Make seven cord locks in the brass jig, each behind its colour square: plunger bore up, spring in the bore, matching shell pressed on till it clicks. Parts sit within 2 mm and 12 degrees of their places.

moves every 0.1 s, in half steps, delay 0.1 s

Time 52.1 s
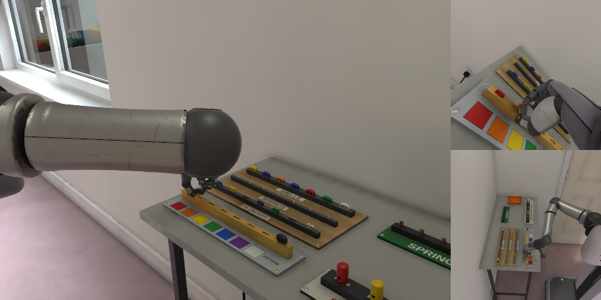C522 R484616465508600506582490557000t514532590i516545592m506537556r492535550e493554383

hold
hold
R499504502
R499508502
R499510502
R497508501
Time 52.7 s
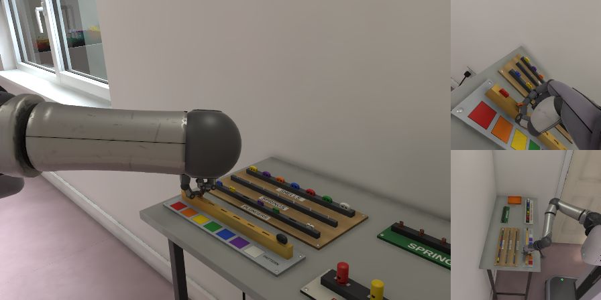C522 R484617465508600506582490557000t514532590i516545592m506537556r492535550e493555384

hold
hold
hold
hold
Rt501502499
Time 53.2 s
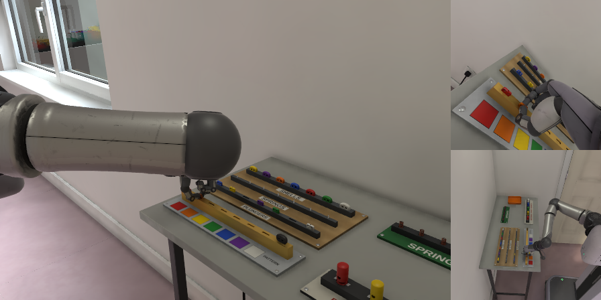C522 R483618465508600506582490557000t514532590i516545592m506537556r492535550e493555384

Rt500501500i500499500
Rt500499500i500501500
Rt500498500i500502500
R500500500t500496500i500504500
Rt500496500i500504500
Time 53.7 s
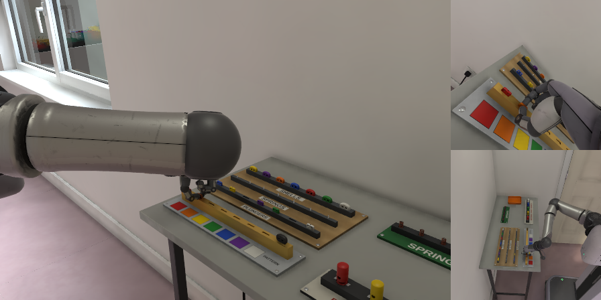C522 R483618465508600506582490557000t515530590i516547592m506537556r492535550e493555384

hold
Rt500497500
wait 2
R497498501
R497494501
R499488502
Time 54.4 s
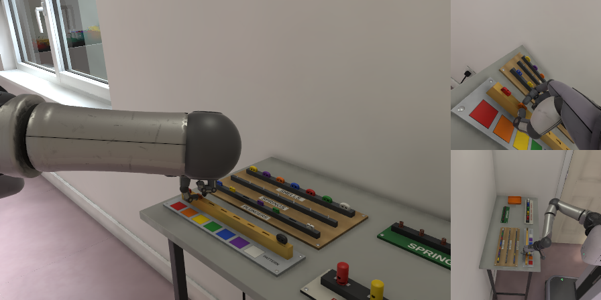C522 R483618465508600506582490557005t515526590i516550592m506537556r492535550e493555384

R502482504t500502500i499502499m500500502r500500502
R507480507m500500504r500499503
R519484514i499501500m500500505r500499504e500498500
R535490527501500498500
R556496539r500500502
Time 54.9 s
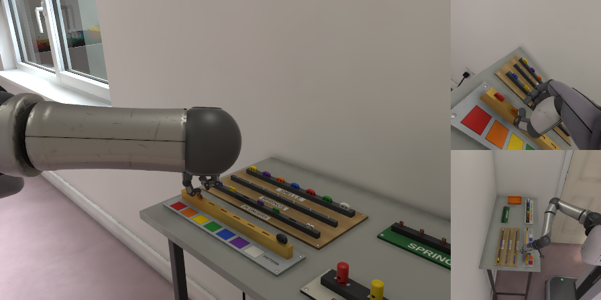C522 R487615467508600506582490557004t515528590i515551592m506537561r492534554e493554384

R569500548
R567502547m499500501
R556506539
R537512528e498508518
R523514517e498512515
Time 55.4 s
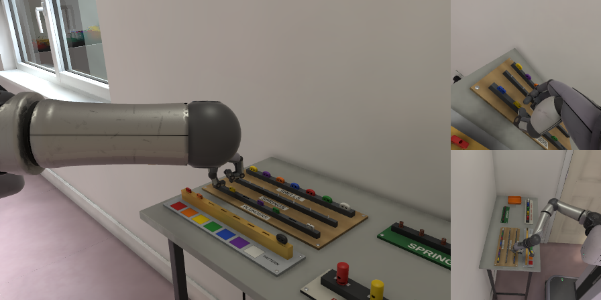C522 R500616476508599506582490557004t515528590i515551592m505537562r492534555e493553389

R509510508e499512506
R502504504
hold
hold
R497508501
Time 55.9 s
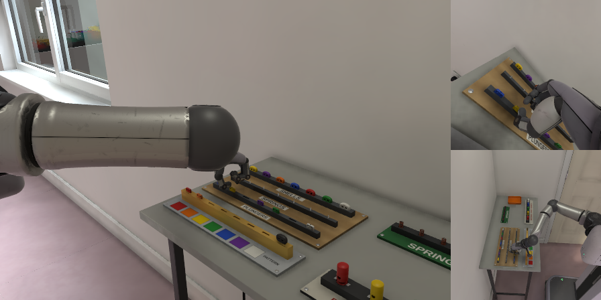C522 R501617477508599506582490557004t515528590i515551592m505537562r492534555e493554389

R497518501
R497520501
R498516499
hold
hold
